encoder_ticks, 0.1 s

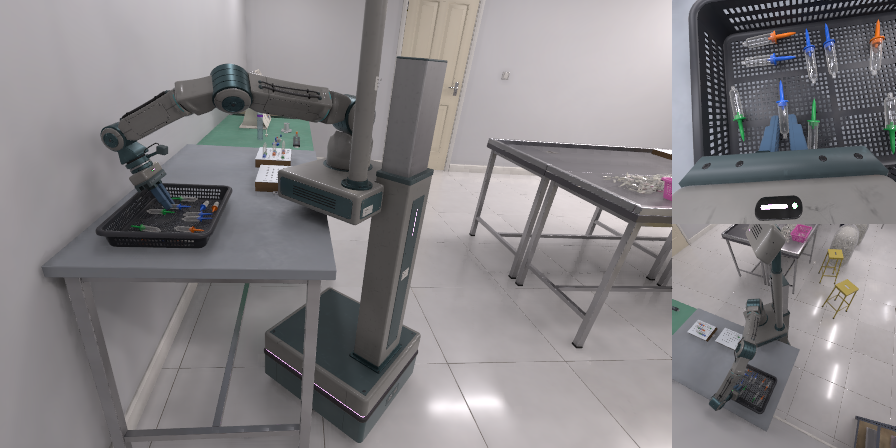R joints -71 76 -43 60 44 89 169, 394 451 20, -37 -31 -88, -65 76 0, 13. Torso joints 548. Base. Camera -587 969 465, 52 -74 -43, -80 -60 8
1244,2910,1556,2729,2546,3062,3972,13,548,0,0,2048

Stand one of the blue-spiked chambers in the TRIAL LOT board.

1235,2878,1545,2749,2537,3078,3968,9,547,0,0,2048
